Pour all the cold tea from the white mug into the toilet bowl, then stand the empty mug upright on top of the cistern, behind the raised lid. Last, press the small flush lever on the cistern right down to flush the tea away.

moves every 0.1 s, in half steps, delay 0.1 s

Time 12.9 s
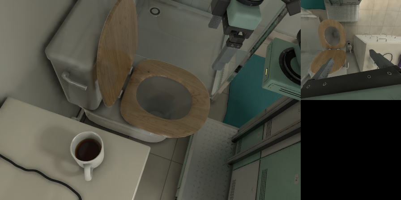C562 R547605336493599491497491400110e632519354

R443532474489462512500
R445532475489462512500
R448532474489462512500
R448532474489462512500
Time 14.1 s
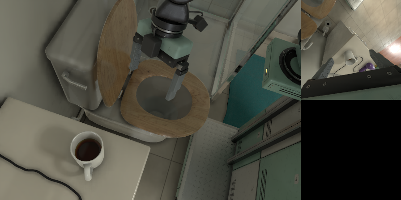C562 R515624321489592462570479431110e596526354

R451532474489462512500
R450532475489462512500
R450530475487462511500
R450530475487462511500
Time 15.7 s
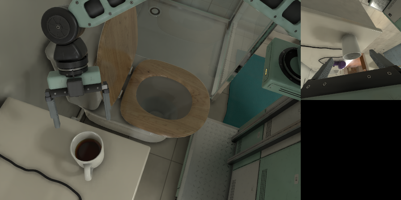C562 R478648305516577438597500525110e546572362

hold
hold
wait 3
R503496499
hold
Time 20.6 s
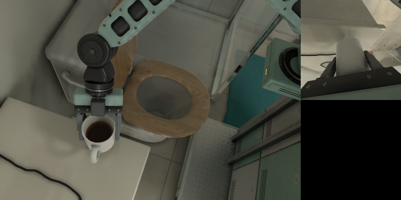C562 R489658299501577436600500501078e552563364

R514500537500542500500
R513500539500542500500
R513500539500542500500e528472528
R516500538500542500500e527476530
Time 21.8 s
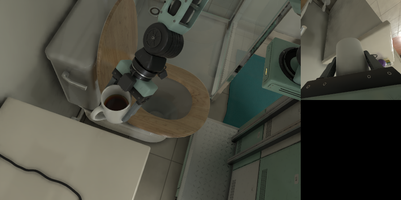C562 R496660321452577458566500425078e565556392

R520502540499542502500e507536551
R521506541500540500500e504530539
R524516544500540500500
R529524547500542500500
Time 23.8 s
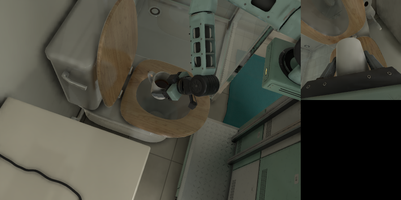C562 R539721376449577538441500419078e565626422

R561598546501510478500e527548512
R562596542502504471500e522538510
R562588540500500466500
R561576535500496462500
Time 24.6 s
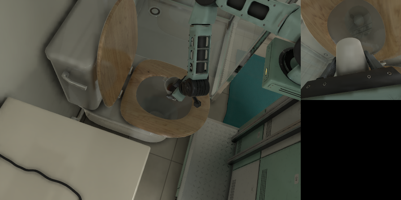C562 R561755392483589542443526422078e569639424

R520514513504480471500
R514508512506482472500
R511506508506482472500
R510504507506482472500
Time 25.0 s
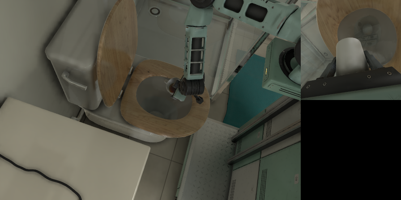C562 R565759395497590543461539416078e565637420

R509502509507482474500
R507500508509482475500
R505500507511480474500e473504465
R503498506511480474500e474506464
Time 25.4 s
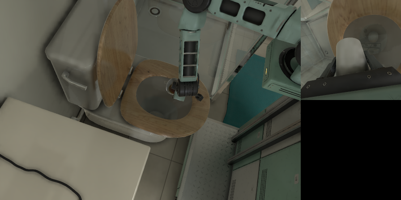C562 R567761397507588548480548415078e559636413

R504498509511482474500
R502496510511482474500
R502494508513482475500
R500492509515480476500
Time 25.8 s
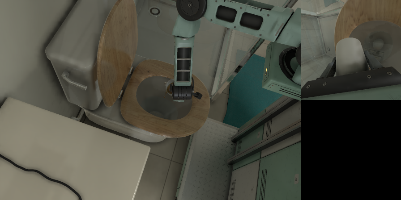C562 R568761399516582555500556417078e554638406

R498490508515480476500
R496490507515482476500
R496490507517482477500
R496490507517482477500
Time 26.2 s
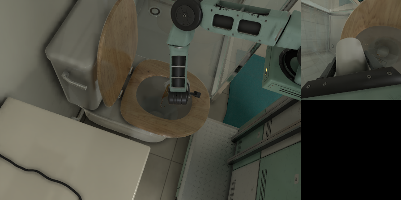C562 R567760401521573565520562424078e549640398

R496488507516482479500
R494486506518482480500
R494484506520480479500
R494484503520480479500
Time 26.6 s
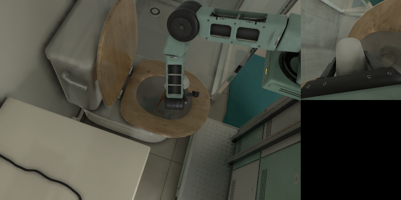C562 R566759403522562575538565435078e547643389

R492484502522480480500
R490484502522480480500
R490482502524480481500e499532454
R489480499526478480500
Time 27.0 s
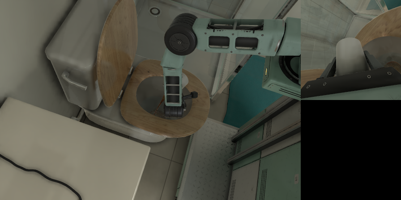C562 R565756404519548586555567451078e545647380

R488480498528478481500
R487480495528478481500
R488480498526480485500
R488482496524480485500
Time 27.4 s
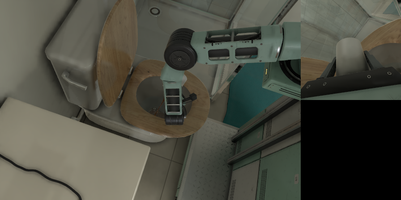C562 R562753404511530595570566471078e545654370

R490486497517486489500
R495490497513490493500
R498494499506496497500
R501496498
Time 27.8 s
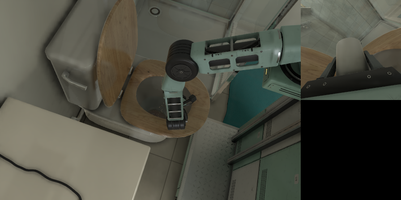C562 R560750403503517598577562487078e546658363

hold
hold
hold
R501498498502500501500
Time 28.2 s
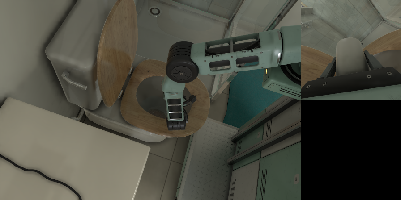C562 R560750403502516599578562488078e547658363

hold
hold
hold
hold
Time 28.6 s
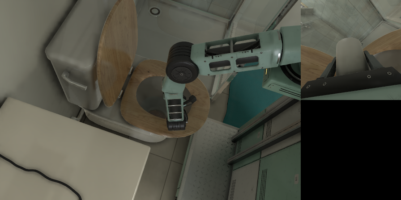C562 R560750403502516599578562488078e547659363

hold
hold
hold
hold
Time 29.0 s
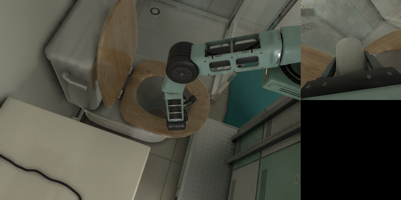C562 R560750403502516599578562488078e547659363

hold
hold
hold
hold
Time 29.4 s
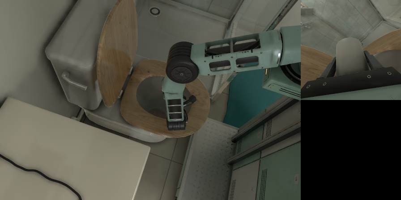C562 R560750403502516599578562488078e547659363

hold
hold
hold
hold
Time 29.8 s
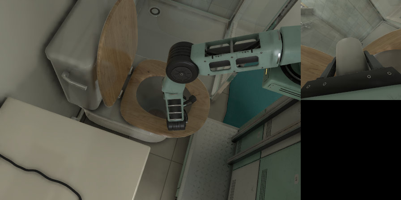C562 R560750403502516599578562488078e547659363

hold
hold
hold
hold
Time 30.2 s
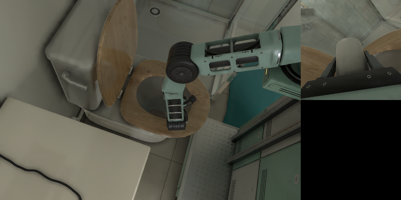C562 R560750403502516599578562488078e547659363

hold
hold
hold
hold
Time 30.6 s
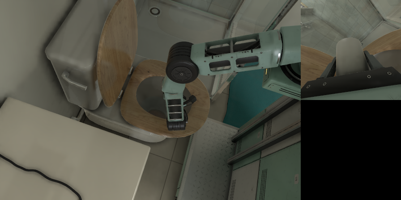C562 R560750403502516599578562488078e547659363

hold
hold
hold
hold
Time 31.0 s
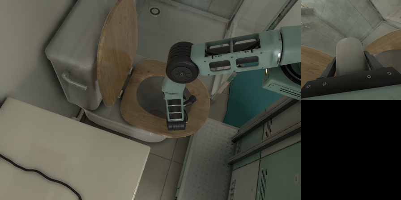C562 R560750403502516599578562488078e547659363

hold
R499490497497502505500
R497482494494506511500
R491470491489510521500
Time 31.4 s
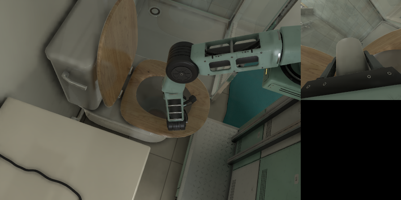C562 R560750403502516599577563488078e547658363

R490464488485512528500
R489458487485514533500
R489456483482514534500
R488456484482516534500
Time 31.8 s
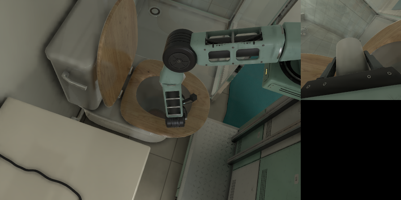C562 R558744401506526596564573476078e542647367

R486456484482516534500
R486456484484516534500
R484454483482514534500e495434538
R484452483481514535500
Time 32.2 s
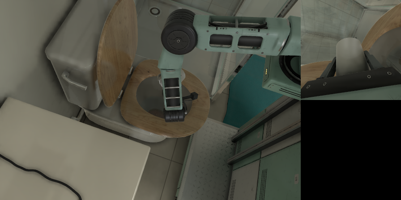C562 R555736398508540591543581461078e539634373

R483454482482514534500
R477450479481516535500
R472446476482516534500
R465440472482514534500
